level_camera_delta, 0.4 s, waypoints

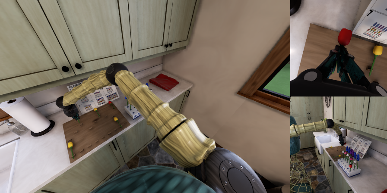R -601 682 539, -17 96 21, 77 0 63, 5. Base. Camera 769, 0 64 77, 100 0 0

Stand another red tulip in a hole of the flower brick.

R658476511530500525495 B500500500
